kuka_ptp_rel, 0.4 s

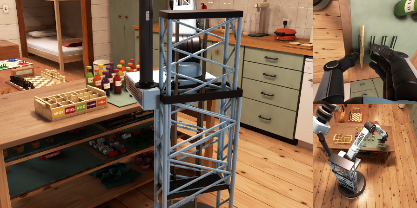R joints 19 41 -9 99 25 35 -69, 736 -269 935, 18 8 -98, 89 40 20, 30, tips 0 -28 176, 30 25 178, 0 26 178, -30 25 178. Torso joints 543. Base. Camera -1354 562 1464, 90 -28 -33, -30 -96 0

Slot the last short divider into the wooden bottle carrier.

PTP_REL {A1 0.37, A2 0.09, A3 0.10, A4 -0.21, A5 0.20, A6 0.08, A7 0.13}
GRIP(30.4)
